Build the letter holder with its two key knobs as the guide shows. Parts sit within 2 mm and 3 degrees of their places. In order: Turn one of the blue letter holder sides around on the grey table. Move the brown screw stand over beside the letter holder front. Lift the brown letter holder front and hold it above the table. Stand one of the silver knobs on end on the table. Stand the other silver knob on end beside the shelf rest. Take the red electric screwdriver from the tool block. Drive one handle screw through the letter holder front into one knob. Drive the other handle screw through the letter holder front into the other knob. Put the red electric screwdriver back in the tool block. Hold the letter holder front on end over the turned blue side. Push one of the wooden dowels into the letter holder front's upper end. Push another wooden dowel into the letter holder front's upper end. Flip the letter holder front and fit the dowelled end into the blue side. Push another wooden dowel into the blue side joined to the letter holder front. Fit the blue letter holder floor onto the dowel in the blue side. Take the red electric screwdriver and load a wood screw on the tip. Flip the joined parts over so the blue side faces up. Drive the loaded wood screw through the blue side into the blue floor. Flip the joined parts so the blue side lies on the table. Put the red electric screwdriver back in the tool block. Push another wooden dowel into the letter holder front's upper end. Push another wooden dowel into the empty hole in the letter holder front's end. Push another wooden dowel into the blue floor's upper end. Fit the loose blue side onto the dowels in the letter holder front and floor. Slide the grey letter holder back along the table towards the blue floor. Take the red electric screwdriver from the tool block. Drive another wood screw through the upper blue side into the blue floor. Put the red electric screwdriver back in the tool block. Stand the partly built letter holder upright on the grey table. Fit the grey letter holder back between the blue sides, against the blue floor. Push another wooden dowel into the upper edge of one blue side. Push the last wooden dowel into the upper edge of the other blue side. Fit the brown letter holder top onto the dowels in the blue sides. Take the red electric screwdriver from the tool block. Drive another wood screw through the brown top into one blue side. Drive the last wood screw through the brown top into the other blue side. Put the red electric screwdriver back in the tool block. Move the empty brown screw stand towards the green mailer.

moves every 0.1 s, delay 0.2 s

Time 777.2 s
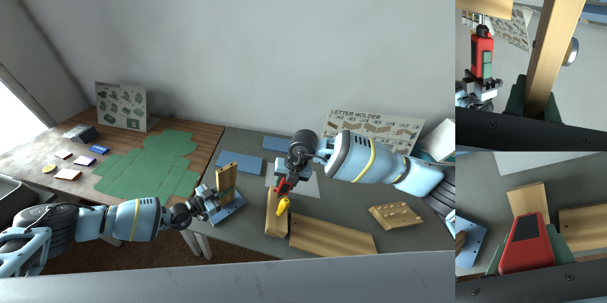C545 R550628333500600500597500475042e613566290 L498631339582499557443499582016e393591283 E497545

hold
hold
hold
R500499501500500500500
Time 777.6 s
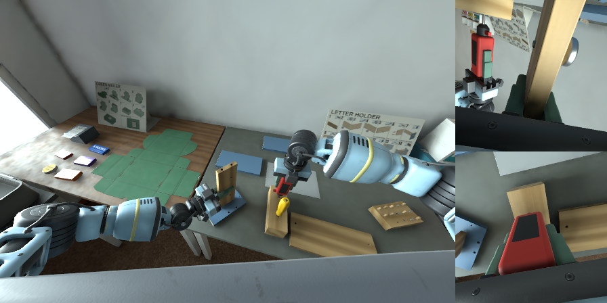C545 R550628334500600500597500475042e612566291 L498631339582498557443499582016e393591283 E497545

hold
hold
hold
R500500500500500500520
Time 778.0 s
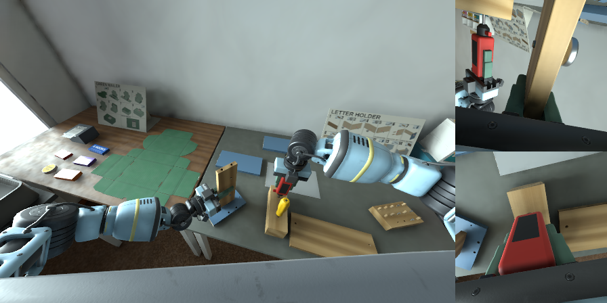C545 R550628334500600499597500475042e612566290 L498631339582499557443499582016e393591283 E497545

hold
hold
hold
hold
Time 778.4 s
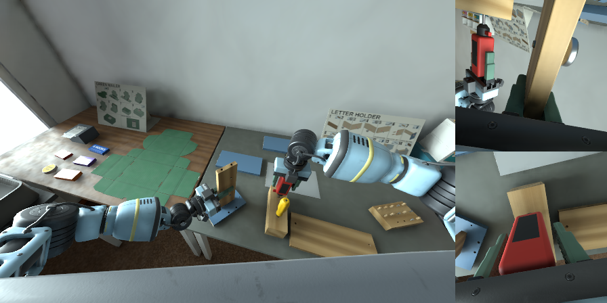C545 R550628334500600499597500475062e612566290 L498631339582499557443499582016e393591283 E497545

hold
R501490500501500500500
R501478500
R501470500
R501467499
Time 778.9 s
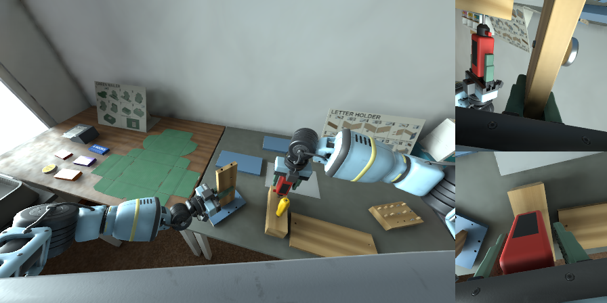C545 R550625334500600500597500475062e612566290 L498631339582499557443499582016e393591283 E497545

R501464500
R502464500
R509462499500501500500
R518460498500502500500
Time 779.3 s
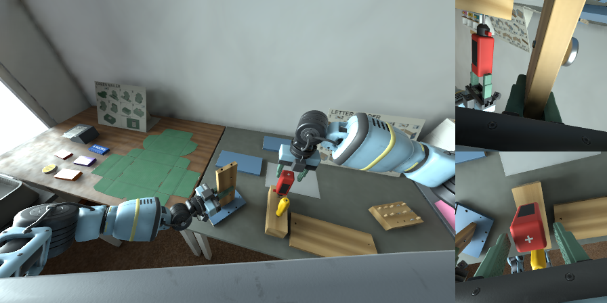C545 R550610334500600500597500475062e614560291 L498631339582499557443499582016e393591283 E497545

R527460498499503500500
R534463497499504500500
R541469497500505500500
R546476496500505499465
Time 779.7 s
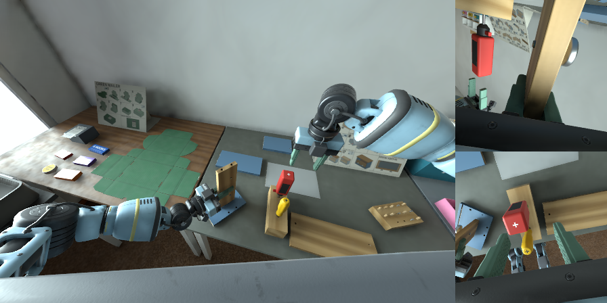C545 R561591332500600500596500471062e620551286 L498631339582499557443499582016e393591283 E497545

R549486496500506499500
R551494496500506500464
R553498496500506500500
R553500496500506500500
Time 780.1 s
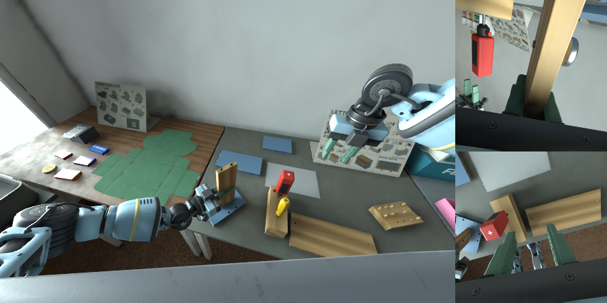C545 R579584331500600500593500464037e627548277 L498631339582499557443499582016e393591283 E497545

R553500496500506500500
R553500496500506500500
R552500496500507499500
R552501496500507499500
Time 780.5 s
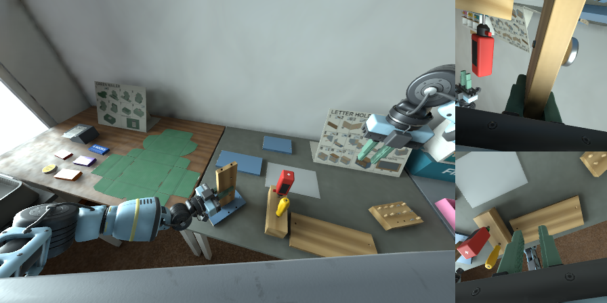C545 R602584329500600500590500455022e635547263 L498631339582499557443499582016e393591283 E497545

R552502496500506500500
R552505496500506500500
R549513496500506500500
R545522496500505499500
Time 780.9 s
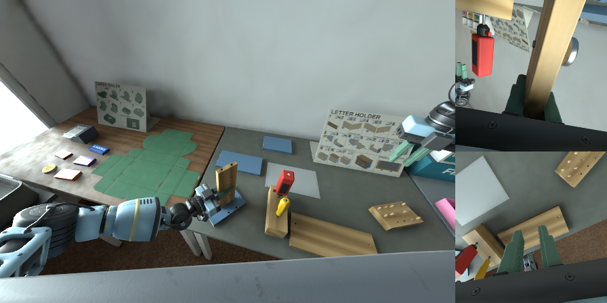C545 R628585326500600500584500446022e638546252 L498631339582499557443499582016e393591283 E497545

R538533497500504499500
R529542498501503500500
R521548499501502500500
R515550500500502499500
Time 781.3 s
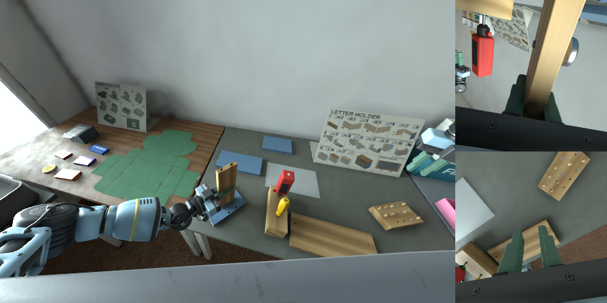C545 R643596325500600500581500441022e639547249 L498631339582499557443499582016e393591283 E497545

R512551500500502499500
R512552499e498507507
R513551499500501500500e497508511
R513550500501502500500
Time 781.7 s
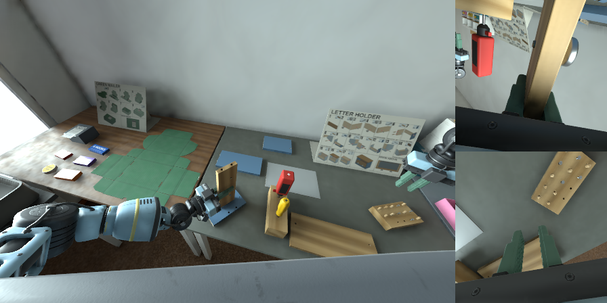C545 R650618325501600500579500439022e639550249 L498631339582499557443499582016e393591283 E497545

R512552500
R512549500500502500500
R509542500
R506531499
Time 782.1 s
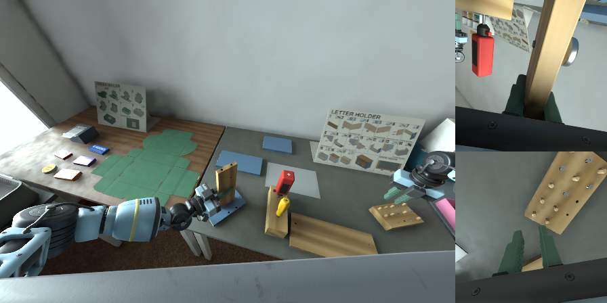C545 R656640324500600501578500437022e637555255 L498631339582499557443499582016e393591283 E497545

R503517499
hold
hold
hold
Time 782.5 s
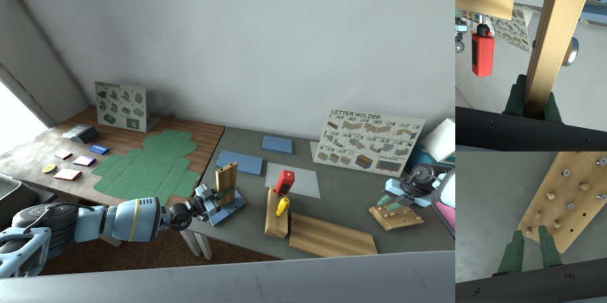C545 R658651324500600500577500436022e634561260 L498631339582499557443499582016e393591283 E497545

R498505501
R497510501
R497512501
R499510501
R500506500
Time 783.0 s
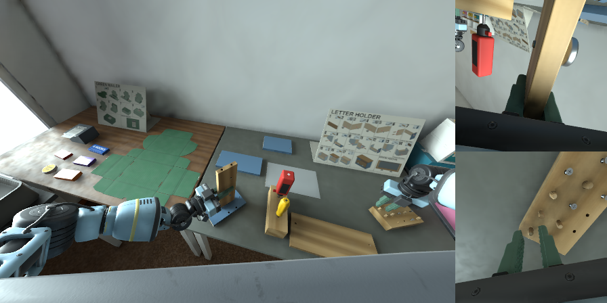C545 R658653324500600500577500436022e634562260 L498631339582499557443499582016e393591283 E497545

hold
R500500500
hold
R500500500500500500478
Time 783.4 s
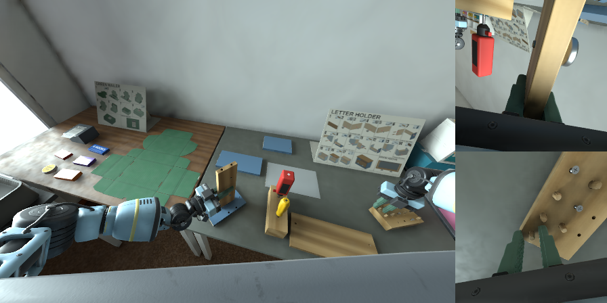C545 R657656324500600500577500436022e633564261 L498631339582499557443499582016e393591283 E497545

hold
hold
hold
hold
hold
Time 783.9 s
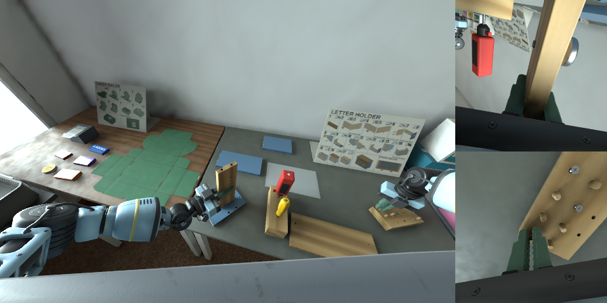C545 R657656324500600500577500436007e633563261 L498631339582499557443499582016e393591283 E497545

hold
hold
R500501501
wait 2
R500488501
R499474501
R496463501
